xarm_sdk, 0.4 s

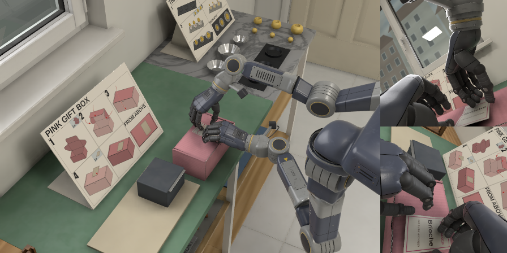R 616 129 108, 0 -3 -100, 25 97 -3, 28, tips 16 26 124, 22 69 126, 4 68 125, -13 68 121, -27 71 109. L 551 166 119, 72 30 -62, -51 -37 -78, 14, tips 15 -32 125, 21 -62 125, 4 -61 125, -13 -62 121, -28 -64 109. Camera -306 964 1212, 57 -47 -67, -64 -77 0
right.set_servo_cartesian([616.1, 129.0, 108.3, -178.3, 0.5, 165.2])
right.set_gripper_position(248)
right.move_thumb(15.5, 25.5, 123.9)
right.move_index(21.5, 68.7, 125.6)
right.move_middle(3.7, 68.4, 125.3)
right.move_ring(-12.7, 68.2, 121.3)
right.move_little(-27.4, 71.0, 108.8)
left.set_servo_cartesian([551.4, 166.5, 119.3, -128.6, -6.8, -61.9])
left.set_gripper_position(125)
left.move_thumb(14.9, -32.2, 124.7)
left.move_index(21.4, -61.6, 125.1)
left.move_middle(3.6, -61.0, 125.2)
left.move_ring(-12.8, -61.8, 121.3)
left.move_little(-27.9, -63.8, 109.1)

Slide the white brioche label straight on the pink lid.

right.set_servo_cartesian([615.1, 127.6, 102.5, -177.6, 0.3, 165.4])
right.set_gripper_position(261)
right.move_thumb(15.4, 25.4, 123.9)
right.move_index(20.6, 67.8, 125.2)
right.move_middle(4.2, 72.8, 127.3)
right.move_ring(-12.7, 68.6, 121.2)
right.move_little(-27.4, 70.9, 108.8)
left.set_servo_cartesian([552.6, 165.4, 117.1, -128.6, -6.8, -62.0])
left.set_gripper_position(126)
left.move_thumb(14.3, -31.4, 124.4)
left.move_middle(3.6, -61.1, 125.1)
left.move_ring(-12.8, -61.9, 121.3)
left.move_little(-27.8, -64.3, 109.0)
